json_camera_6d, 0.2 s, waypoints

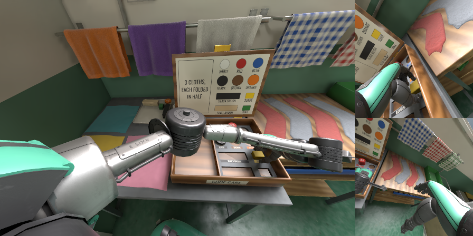R 498 49 126, 6 74 67, 43 -63 65, 96, tips 15 -12 123, 21 106 124, 4 106 125, -13 107 122, -28 104 102. L 335 147 486, -13 70 70, -5 71 -71, 24, tips 15 -18 124, 15 -73 125, 7 -43 72, -10 -41 63, -22 -40 56. Base. Head 26 35. Camera 490, -6 -74 -68
{"right": {"position": [0.498, 0.049, 0.126], "rotation": [-0.900, -0.253, 0.355, 0.432, -0.628, 0.647], "gripper": 0.096, "thumb": [0.015, -0.012, 0.123], "index": [0.021, 0.106, 0.124], "middle": [0.004, 0.106, 0.125], "ring": [-0.013, 0.107, 0.122], "little": [-0.028, 0.104, 0.102]}, "left": {"position": [0.335, 0.147, 0.486], "rotation": [0.991, 0.122, 0.057, -0.046, 0.706, -0.707], "gripper": 0.024, "thumb": [0.015, -0.018, 0.124], "index": [0.015, -0.073, 0.125], "middle": [0.007, -0.043, 0.072], "ring": [-0.010, -0.041, 0.063], "little": [-0.022, -0.040, 0.056]}, "base": [0.000, 0.000, 0.000], "head": [0.451, 0.619]}

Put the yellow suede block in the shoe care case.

{"right": {"position": [0.498, 0.049, 0.126], "rotation": [-0.900, -0.253, 0.355, 0.432, -0.629, 0.647], "gripper": 0.096, "thumb": [0.015, -0.012, 0.123], "index": [0.021, 0.106, 0.124], "middle": [0.004, 0.106, 0.125], "ring": [-0.013, 0.107, 0.122], "little": [-0.028, 0.104, 0.102]}, "left": {"position": [0.333, 0.129, 0.469], "rotation": [0.991, 0.122, 0.057, -0.046, 0.706, -0.707], "gripper": 0.023, "thumb": [0.015, -0.020, 0.125], "index": [0.015, -0.073, 0.125], "middle": [0.007, -0.043, 0.074], "ring": [-0.010, -0.041, 0.066], "little": [-0.022, -0.040, 0.059]}, "base": [0.000, 0.000, 0.001], "head": [0.450, 0.619]}
